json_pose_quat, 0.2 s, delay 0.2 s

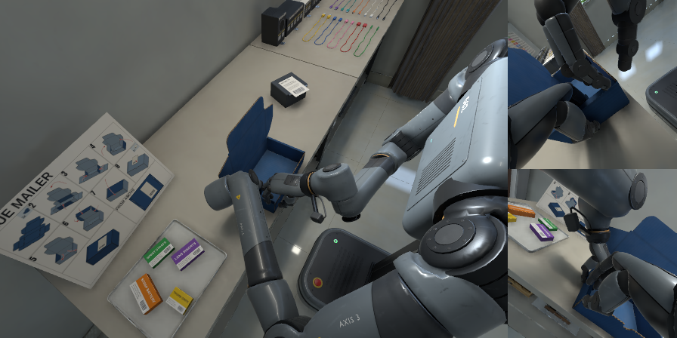R 403 124 898, 16 9 -98, 98 8 16, 20, tips 17 28 123, 25 65 125, 6 66 125, -14 66 121. L 484 124 825, -1 1 -100, 1 100 1, 3, tips 17 -39 122, 25 -59 124, 6 -59 123, -14 -59 120. Base. Camera 270 418 1565, 31 -45 -84, -85 -52 -4
{"right": {"position": [0.403, 0.124, 0.898], "rotation": [0.028, 0.674, 0.733, 0.085], "gripper": 0.020, "thumb": [0.017, 0.028, 0.123], "index": [0.025, 0.065, 0.125], "middle": [0.006, 0.066, 0.125], "ring": [-0.014, 0.066, 0.121]}, "left": {"position": [0.484, 0.124, 0.825], "rotation": [0.007, -0.004, -1.000, -0.003], "gripper": 0.003, "thumb": [0.017, -0.039, 0.122], "index": [0.025, -0.059, 0.124], "middle": [0.006, -0.059, 0.123], "ring": [-0.014, -0.059, 0.120]}, "base": [0.000, 0.000, 0.000]}

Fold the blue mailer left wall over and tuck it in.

{"right": {"position": [0.404, 0.123, 0.883], "rotation": [0.027, 0.668, 0.739, 0.089], "thumb": [0.017, 0.029, 0.124]}, "left": {"position": [0.484, 0.124, 0.824], "rotation": [0.007, -0.004, -1.000, -0.004], "gripper": 0.000, "thumb": [0.019, -0.051, 0.118], "index": [0.025, -0.052, 0.122], "middle": [0.006, -0.051, 0.118], "ring": [-0.014, -0.058, 0.120]}}
